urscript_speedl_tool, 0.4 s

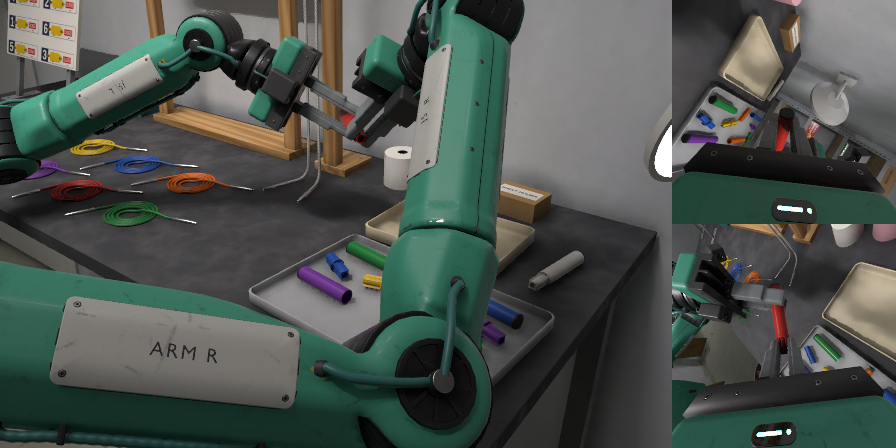R 30 252 748, -49 73 48, 86 49 13, 12. L 16 260 820, 87 46 -21, 48 -87 9, 18. Camera 435, 0 45 89, 100 1 0

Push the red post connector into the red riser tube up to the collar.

speedl(in_tool([-0.012, 0.000, -0.010, 0.00, 0.00, 0.00]), a=5) # right
rq_move(255) # right
speedl(in_tool([0.000, 0.000, 0.000, 0.00, 0.00, 0.00]), a=5) # left
rq_move(254) # left
